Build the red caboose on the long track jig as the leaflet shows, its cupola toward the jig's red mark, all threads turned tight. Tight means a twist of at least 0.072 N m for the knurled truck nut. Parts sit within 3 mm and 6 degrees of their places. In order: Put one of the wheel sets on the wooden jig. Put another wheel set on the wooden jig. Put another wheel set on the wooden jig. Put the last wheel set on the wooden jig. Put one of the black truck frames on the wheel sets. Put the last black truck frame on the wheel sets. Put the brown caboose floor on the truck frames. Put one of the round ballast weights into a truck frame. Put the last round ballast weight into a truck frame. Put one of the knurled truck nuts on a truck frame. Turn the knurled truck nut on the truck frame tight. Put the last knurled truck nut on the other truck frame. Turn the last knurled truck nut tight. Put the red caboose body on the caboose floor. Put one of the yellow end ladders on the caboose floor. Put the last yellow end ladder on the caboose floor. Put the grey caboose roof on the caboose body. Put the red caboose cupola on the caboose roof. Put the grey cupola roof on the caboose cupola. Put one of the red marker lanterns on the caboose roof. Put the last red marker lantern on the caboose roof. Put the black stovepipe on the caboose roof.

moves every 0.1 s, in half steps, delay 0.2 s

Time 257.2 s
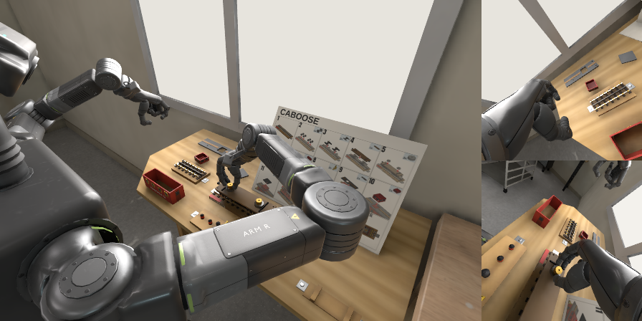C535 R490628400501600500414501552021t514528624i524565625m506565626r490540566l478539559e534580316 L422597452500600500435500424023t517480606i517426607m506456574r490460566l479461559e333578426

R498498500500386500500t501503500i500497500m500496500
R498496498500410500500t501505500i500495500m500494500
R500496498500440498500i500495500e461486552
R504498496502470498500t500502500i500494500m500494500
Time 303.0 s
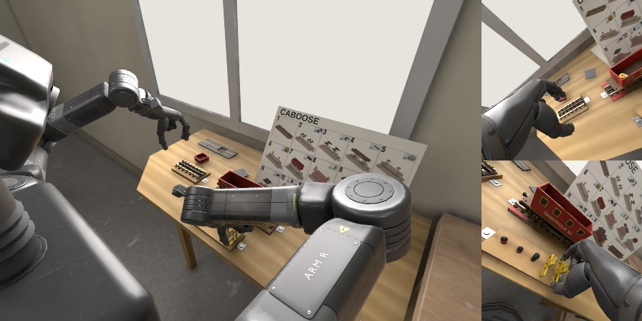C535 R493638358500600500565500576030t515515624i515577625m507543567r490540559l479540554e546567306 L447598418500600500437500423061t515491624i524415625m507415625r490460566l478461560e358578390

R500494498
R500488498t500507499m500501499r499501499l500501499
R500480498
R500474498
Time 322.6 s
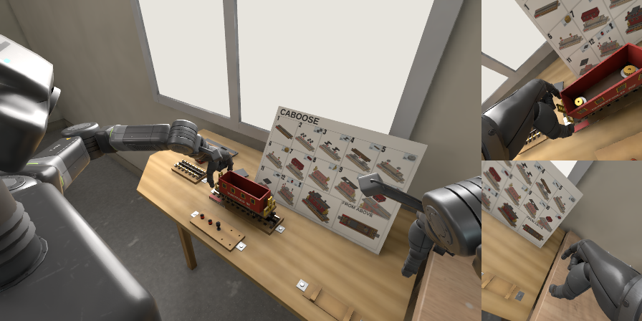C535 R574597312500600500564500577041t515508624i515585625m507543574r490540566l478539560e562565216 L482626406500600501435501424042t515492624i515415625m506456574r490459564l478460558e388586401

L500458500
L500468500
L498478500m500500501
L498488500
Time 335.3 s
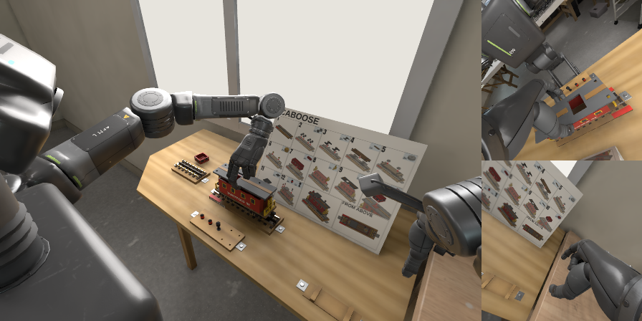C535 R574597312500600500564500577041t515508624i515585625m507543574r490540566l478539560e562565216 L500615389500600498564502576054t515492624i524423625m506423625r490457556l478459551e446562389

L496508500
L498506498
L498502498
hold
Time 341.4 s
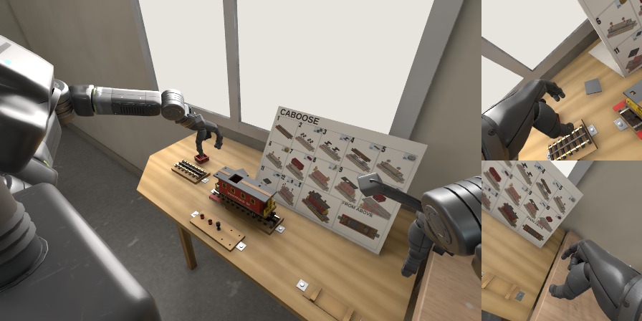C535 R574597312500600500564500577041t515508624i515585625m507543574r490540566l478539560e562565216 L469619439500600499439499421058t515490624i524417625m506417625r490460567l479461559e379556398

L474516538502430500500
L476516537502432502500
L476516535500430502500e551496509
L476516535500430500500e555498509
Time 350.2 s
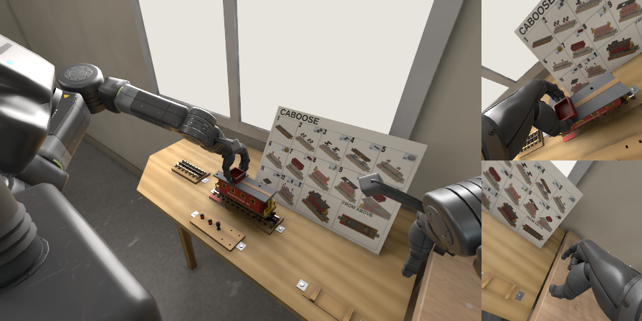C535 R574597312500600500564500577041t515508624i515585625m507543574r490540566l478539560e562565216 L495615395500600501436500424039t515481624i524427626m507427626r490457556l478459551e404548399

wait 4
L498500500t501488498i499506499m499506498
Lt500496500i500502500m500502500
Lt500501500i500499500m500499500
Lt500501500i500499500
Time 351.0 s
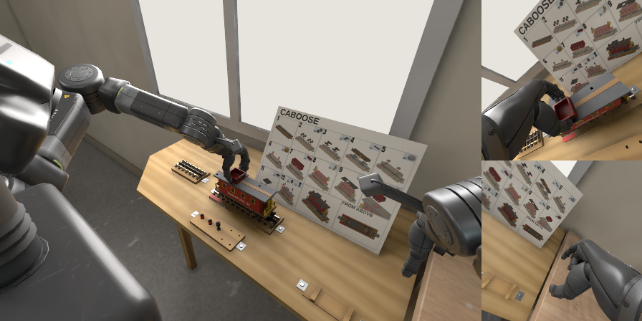C535 R574597312500600500564500577041t515508624i515585625m507543574r490540566l478539560e562565216 L495615395500600501436500424039t515482624i524427626m506427625r490457556l478459551e404548399

Lt500501500i500498500m500498500
Lt500502500i500497500m500497500
Lt500505500i500493500m500493500r500501501l500501501
Lt500507500i500493500m500493500r500501502l500501504
Lt500504500r500502506l500501503
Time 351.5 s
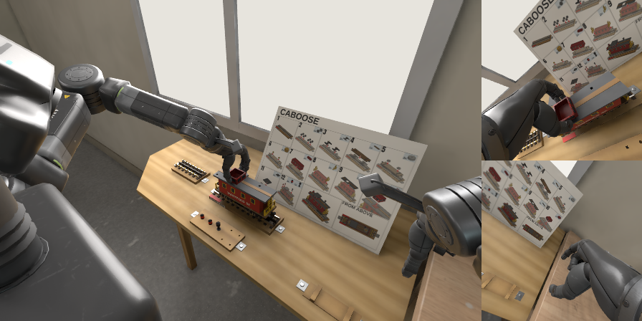C535 R574597312500600500564500577041t515508624i515585625m507543574r490540566l478539560e562565216 L495615395500600501436500424047t515485624i524423626m507423626r490457556l478459551e404548399

Lr500501504l501501506
hold
L496492498r500502503l501501504
L496484498r500502503l500500502
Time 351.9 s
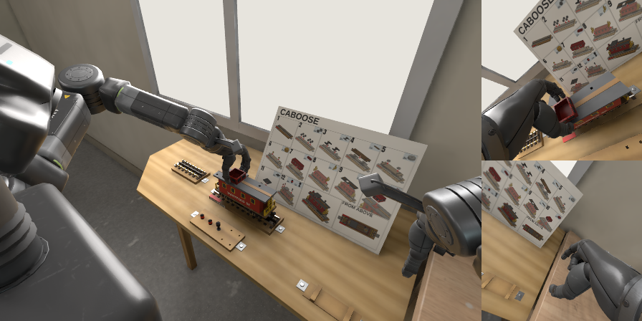C535 R574597312500600500564500577041t515508624i515585625m507543574r490540566l478539560e562565216 L495615395500600501436500424056t515489624i524418626m507418626r490459561l479460557e404548399

L496474498r500501503
L496470498r500500502l500500501
L496472498e496484494
L498478500r500499501e498484494
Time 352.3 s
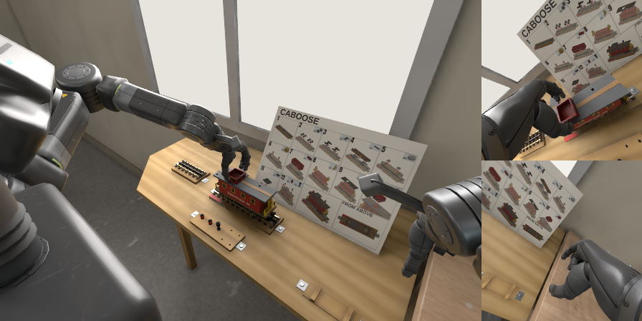C535 R574597312500600500564500577041t515508624i515585625m507543574r490540566l478539560e562565216 L494611395500600501436500424056t515489624i524418626m507418626r490461564l478461559e403546398

L498486500r500499501
L498494500
hold
hold
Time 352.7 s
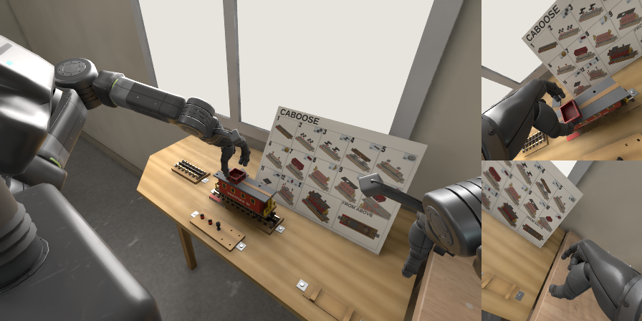C535 R574597312500600500564500577041t515508624i515585625m507543574r490540566l478539560e562565216 L494608395500600501435500424056t515489624i524418626m507418626r490460565l479461560e403544397

hold
L499490520500506500500t500502500i500497500m500497500
L499482542500514500500t500503500i500496500m500496500
L500488570500522500500t500503500
L501502590500528500500
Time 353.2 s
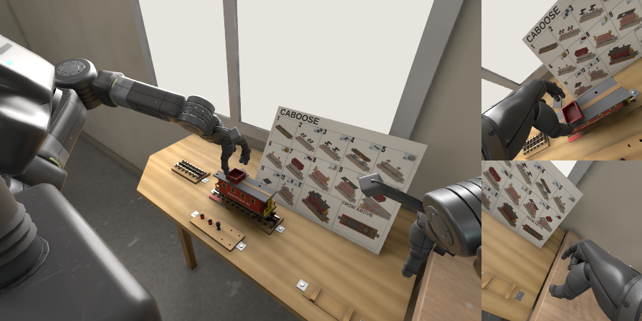C535 R574597312500600500564500577041t515508624i515585625m507543574r490540566l478539560e562565216 L495607398500600501433500425058t515490624i524417626m507416626r490460566l479461560e402545397

L502520602500532500500
L502534600500532498500e489538511
L501550592500530498500
L501564582500528498500
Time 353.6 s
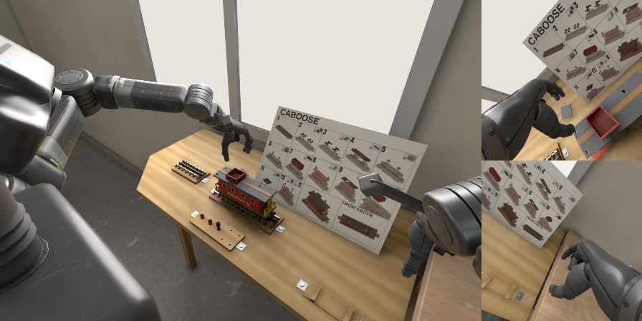C535 R574597312500600500564500577041t515508624i515585625m507543574r490540566l478539560e562565216 L496610418500600500418500442063t515492624i524414626m507414626r490460566l479461560e397552400

L500580564502522500500
L499588546502516500500
L498584526502510500500e516544507
L497572514e512530503
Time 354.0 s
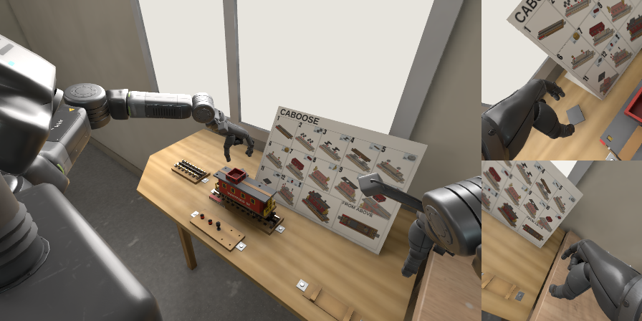C535 R574597312500600500564500577041t515508624i515585625m507543574r490540566l478539560e562565216 L496623431500600500411500455063t515492624i524414626m507414626r490460566l479461560e399560402

L498544504
L498522500
L500506498
hold
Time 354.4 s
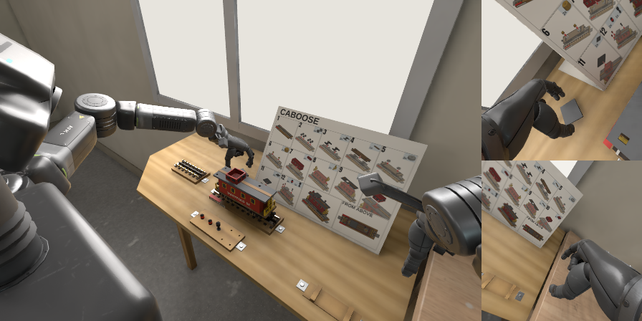C535 R574597312500600500564500577041t515508624i515585625m507543574r490540566l478539560e562565216 L496636434500600500409500458063t515492624i524414626m507414626r490460566l479461560e402567403

hold
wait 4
L498508500
L498518500498502498500
L498526500
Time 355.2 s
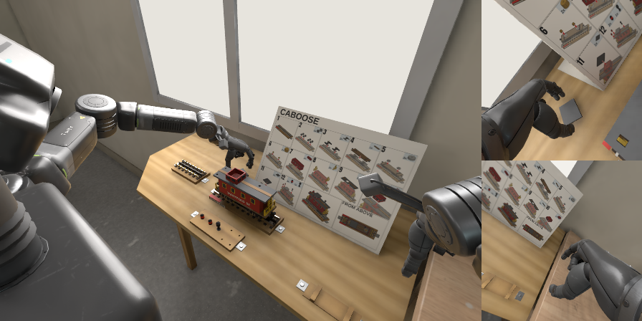C535 R574597312500600500564500577041t515508624i515585625m507543574r490540566l478539560e562565216 L496637434500600500409500458063t515492624i524414626m507414626r490460566l479461560e402568403

L498524500t500497500i499502500m500503500
L498518500t500495500i499504500m500505500
L498510500m500505500
Lt500495500i500504500m500505500
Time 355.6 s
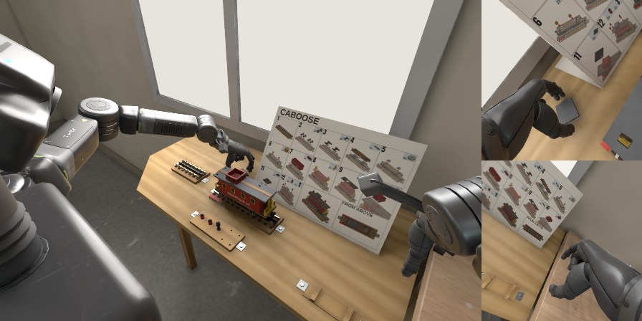C535 R574597312500600500564500577041t515508624i515585625m507543574r490540566l478539560e562565216 L497642434500600499409500459061t515491624i524415626m507415626r490460566l479461560e403571403

Lt500496500i500504500m500506500
Lt500496500i500504500
Lt500496500i500505500m500506500
Lt500501500i500505500m500501500
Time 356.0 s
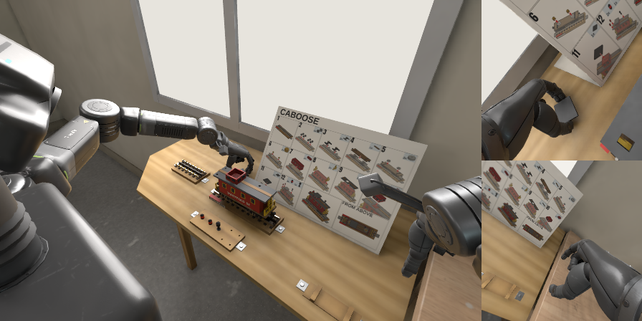C535 R574597312500600500564500577041t515508624i515585625m507543574r490540566l478539560e562565216 L497643434501600500409501459050t515485625i523420626m507421626r490460566l479461560e403571403

Li500502500
Lt500495499m500503499l500500499
Lt500492499i500501499r500500497l500500497
Li500502499m500504499l501500497
Li500503499r500500497
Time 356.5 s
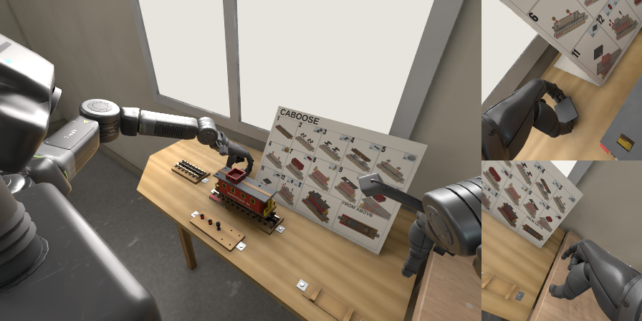C535 R574597312500600500564500577041t515508624i515585625m507543574r490540566l478539560e562565216 L497643435501600500409500459048t515486624i523423626m507423626r490460566l479461560e403571403

Lr500500497l501499498
Ll500500498
Lr500499498l500500498
hold
hold
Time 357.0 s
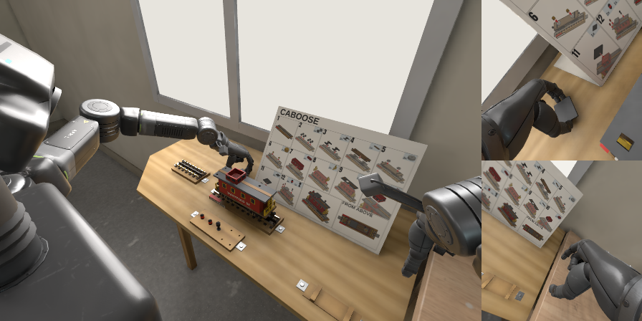C535 R574597312500600500564500577041t515508624i515585625m507543574r490540566l478539560e562565216 L497643434501600500409500459046t515485624i524423625m507423625r491459560l479461555e403571403

L498490498t501494500r499499499l500499499
L498480498
L498468500
L498458500
L500434494500498500500e496466498
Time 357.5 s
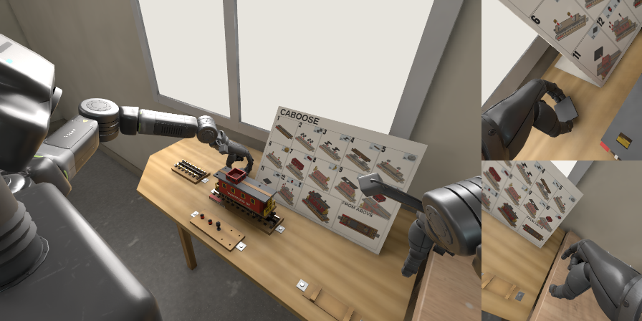C535 R574597312500600500564500577041t515508624i515585625m507543574r490540566l478539560e562565216 L496640434500600499409500459047t516485625i524423625m507423625r490459559l478460554e402570403

L499414486500496500500e494452496
L498400472500492500500
L495398458500486502500
L497404442500480502500
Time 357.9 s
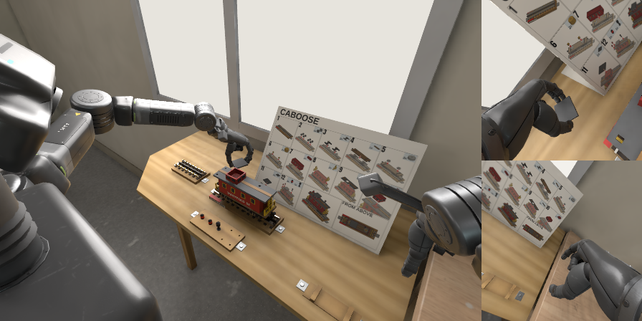C535 R574597312500600500564500577041t515508624i515585625m507543574r490540566l478539560e562565216 L496625432500600499410500456047t516485625i524423625m507423625r490459559l478460554e400562402

L496412428500476502500
L495426414500472502500e497442484
L496440406500470502500e505440482
L496460398500466502500
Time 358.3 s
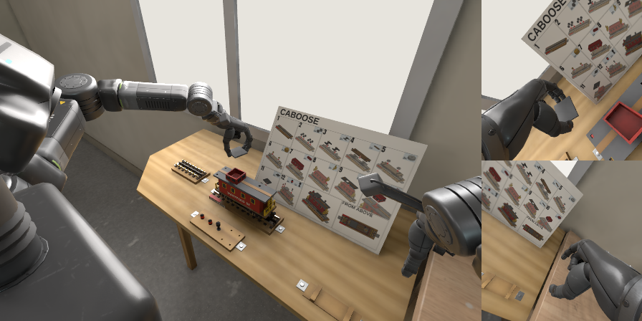C535 R574597312500600500564500577041t515508624i515585625m507543574r490540566l478539560e562565216 L496607418499600500419499442047t516485625i524423625m507423625r490459559l478460554e397550399

L494478398500466502500
L495504418498472500500
L497524448498482500500
L496532474
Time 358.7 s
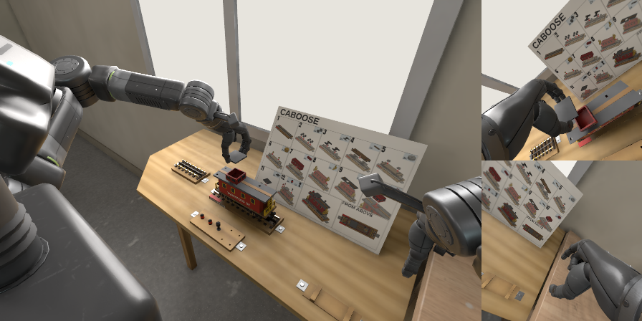C535 R574597312500600500564500577041t515508624i515585625m507543574r490540566l478539560e562565216 L495602399499600500433499425047t516485625i524423625m507423625r490459559l478460554e402542396

L498526492
L498516500
L498508500
hold
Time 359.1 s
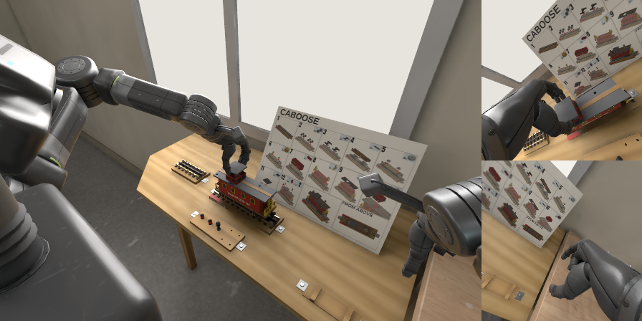C535 R574597312500600500564500577041t515508624i515585625m507543574r490540566l478539560e562565216 L495607395498600500436499423047t516485625i524423625m507423625r490459559l478460554e404543397

hold
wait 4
L498502500
L498504500500502500500
L498508500
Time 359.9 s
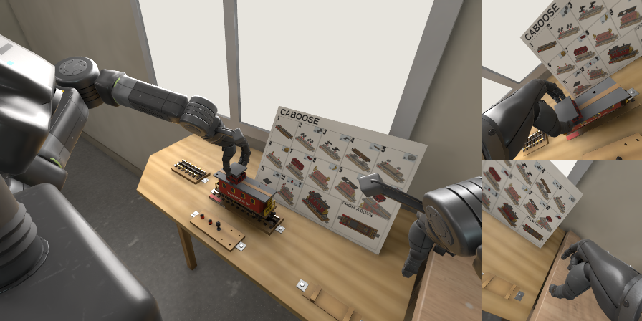C535 R574597312500600500564500577041t515508624i515585625m507543574r490540566l478539560e562565216 L495608395498600499436499423047t516485625i524423625m507423625r490459559l478460554e404544397

L496508500
L496508500
L498506500
hold
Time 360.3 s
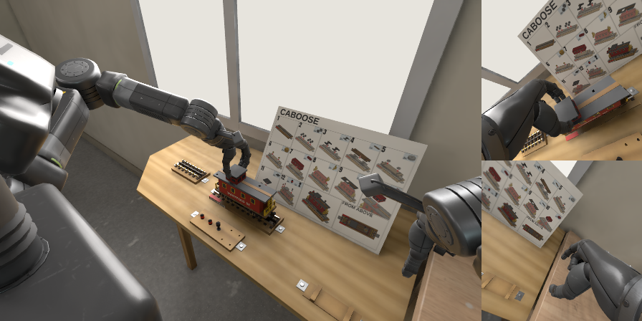C535 R574597312500600500564500577041t515508624i515585625m507543574r490540566l478539560e562565216 L495610395498600499435498424047t516485625i524423625m507423625r490459559l478460554e404545397

L498502498
hold
hold
hold
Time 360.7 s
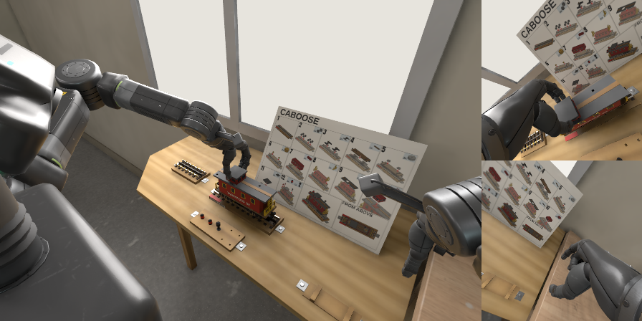C535 R574597312500600500564500577041t515508624i515585625m507543574r490540566l478539560e562565216 L495611395498600499435498424047t516485625i524423625m507423625r490459559l478460554e405545398

Lt499493499
hold
hold
hold
L498500500t500495500i500502500m500502500e502494498
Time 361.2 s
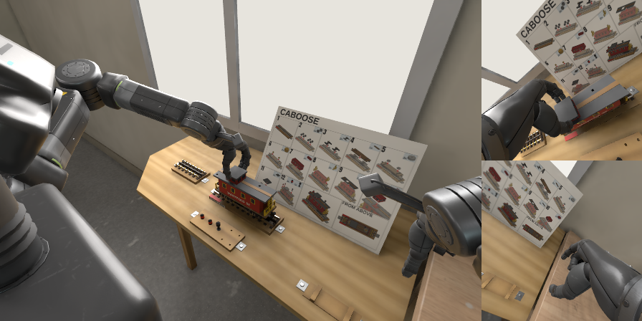C535 R574597312500600500564500577041t515508624i515585625m507543574r490540566l478539560e562565216 L495611395498600499435498424046t515485624i524423625m507423625r490459559l478460554e405545398

Lt500498500i500501500m500501500
Lt500501500i500499500m500499500
Lt500501500i500498500m500499500
Lt500502500i500498500m500498500
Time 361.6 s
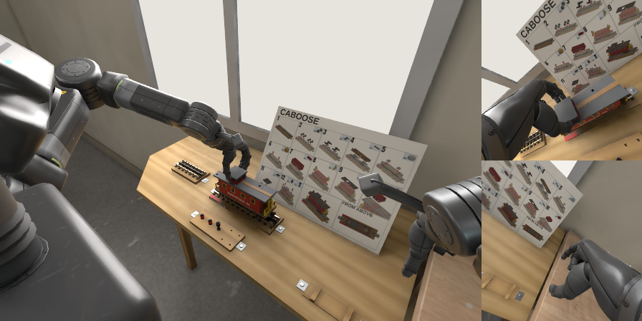C535 R574597312500600500564500577041t515508624i515585625m507543574r490540566l478539560e562565216 L495611395498600499435498424049t515486625i524422625m507422625r490459559l478460554e405544397

Lt500502500i500497500m500497500
Lt500505500i500494500m500494500r500500501l500500501
Lt500505500m500494500r500500502l500501502
Li500496500l500501504
Lr500500502l501501504
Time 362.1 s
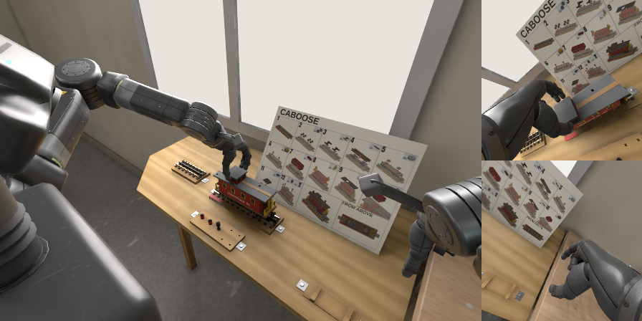C535 R574597312500600500564500577041t515508624i515585625m507543574r490540566l478539560e562565216 L495611395498600499435498424058t515490625i524417625m507417625r490459560l478460555e405544397

L496496500r500500502l501501503
L496492500r500500502l501500502
L496484498r500500502
L498476498r500500502
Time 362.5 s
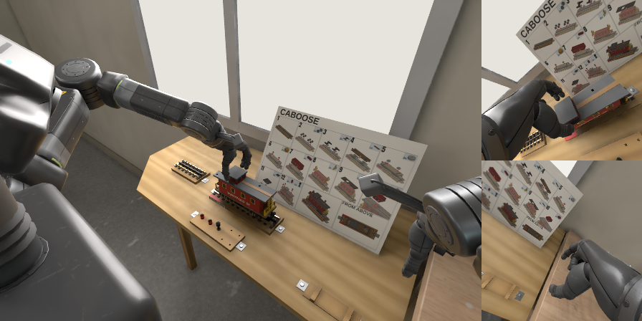C535 R574597312500600500564500577041t515508624i515585625m507543574r490540566l478539560e562565216 L495611395498600499435498424062t515492625i524415625m507415625r490459563l479461559e405544397

L498470500
L498472500
L496480500r500501501
hold
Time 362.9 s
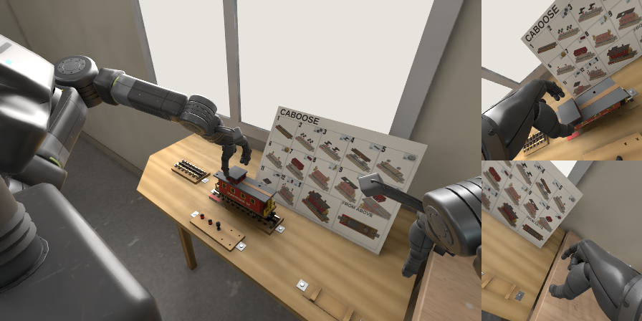C535 R574597312500600500564500577041t515508624i515585625m507543574r490540566l478539560e562565216 L495606395498600499435498424062t515492625i524415625m507415625r490459565l479461559e404542397

hold
L498498500
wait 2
Li500498501m499501500
Lt500505500i498493501m499512496
Lt501512500i495486500m498530481
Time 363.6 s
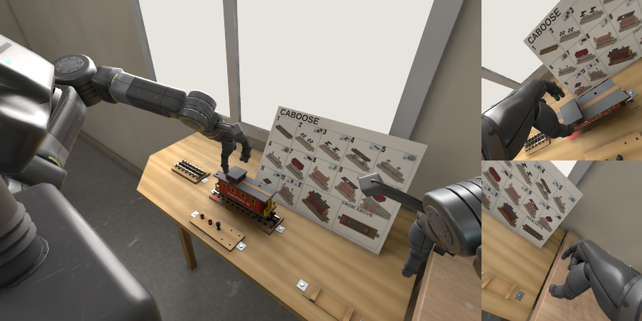C535 R574597312500600500564500577041t515508624i515585625m507543574r490540566l478539560e562565216 L495605395498600499435498424062t515492625i524415625m507415625r490460566l479461559e403542396

Lt501517499i494484498m499536463
Lt500516498i493486497m501528460
Lm501513471
Lt500504499i498497499m501504487
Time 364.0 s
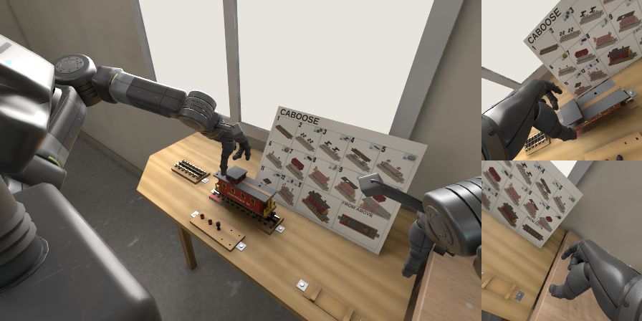C535 R574597312500600500564500577041t515508624i515585625m507543574r490540566l478539560e562565216 L495605395498600499435498424066t515506624i519399625m505449598r490460566l479461559e403542396

Lm500502493
Lm500500495
hold
hold
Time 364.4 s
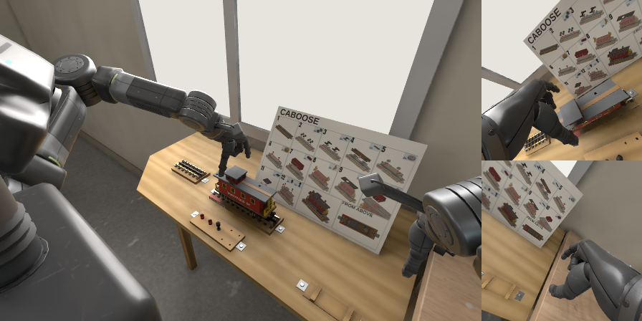C535 R574597312500600500564500577041t515508624i515585625m507543574r490540566l478539560e562565216 L495605395498600499435498424071t515512623i515394623m506457577r490460566l479461559e403542396

hold
L494488494500496500500t500490501i500512502
L487478491500490500500t500484501i500517502
L485474487500486500500t500484501i500517501
L483478485502484500500t500487500i500513500
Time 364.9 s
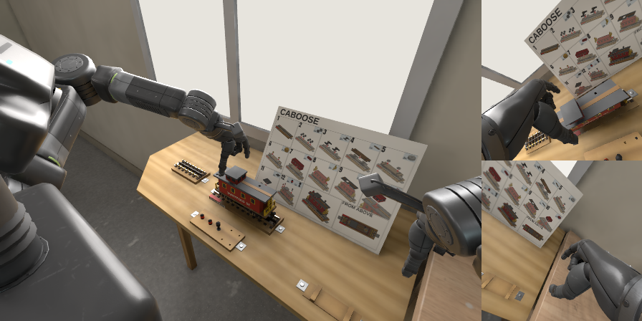C535 R574597312500600500564500577041t515508624i515585625m507543574r490540566l478539560e562565216 L494603394498600499438498422058t515504624i516405625m506457574r490460566l479461559e403541396

L479486479502480500500t500487500i500513500e505478490
L472494472500472500500t500486500i500513500e509476487
L470502470500468500500t500487500i500512500
L468506470500468500500t500490500i500512500
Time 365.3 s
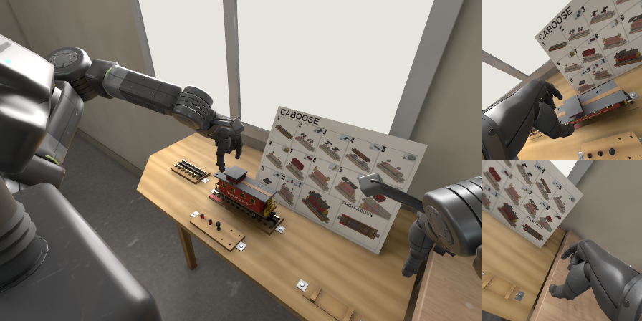C535 R574597312500600500564500577041t515508624i515585625m507543574r490540566l478539560e562565216 L490600390498600500450499413032t515487624i516422625m506457574r490460566l479461559e404537394

L468512470500468500500t500492500i500504500
L468520468500468498500t500493500i499504500
L470528470502468500500t500498500i499503500
L472532472500470500500i500501500
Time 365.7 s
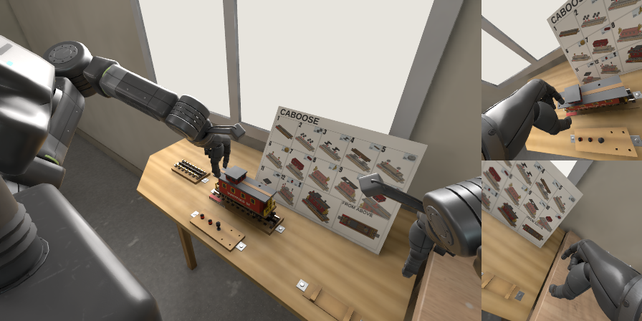C535 R574597312500600500564500577041t515508624i515585625m507543574r490540566l478539560e562565216 L484603384499600500472500404017t515476624i516431625m506457574r490460566l479461559e407535393

L472536472500472500500t500496499i501506499
L472542474500474500500t500499500i500501500e534504498
L477548477500476500500t500496499i500505499e536508500
L481550481500480500500t501491498i501509498m500500497r500500498l500500498e536514502
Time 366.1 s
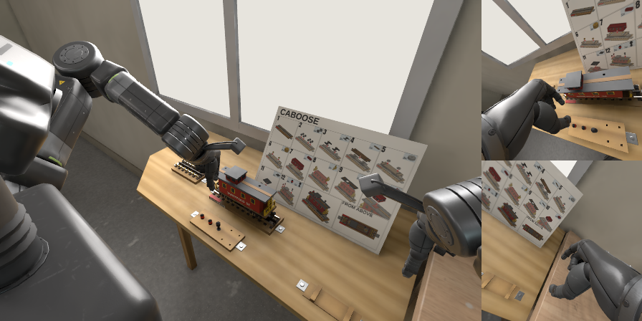C535 R574597312500600500564500577041t515508624i515585625m507543574r490540566l478539560e562565216 L479609379500600500489500401013t515473624i516434625m506457574r490460566l479461559e412535392

L483552485500484500500t500499500i500501500m500500501r500500501l500500501e534522504
L485550489500486500500t499502501i499496501m500500501r500500501l500500501
L487550491500490500500
L492544492500494498500
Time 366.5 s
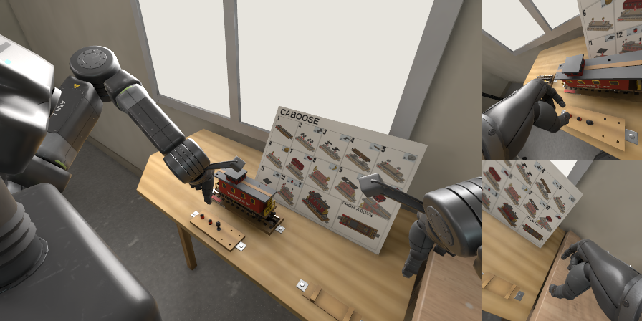C535 R574597312500600500564500577041t515508624i515585625m507543574r490540566l478539560e562565216 L475621375500600500504500400008t515470624i516437625m506457574r490460566l479461560e421539393

L494540496500496500500t500501500
L496536498500496500500
L498526498
L498514498
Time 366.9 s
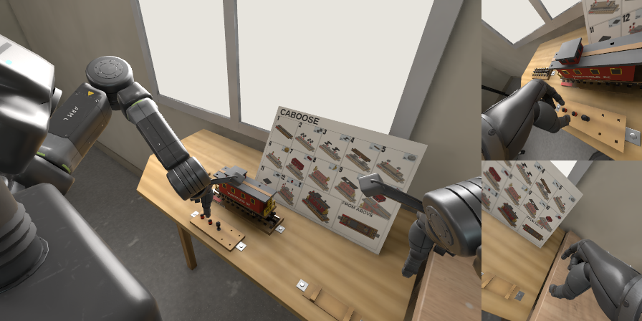C535 R574597312500600500564500577041t515508624i515585625m507543574r490540566l478539560e562565216 L474630374500600501508501400012t515472624i515434625m506457574r490460566l479461560e426545394

L498508500
L498506500
hold
hold
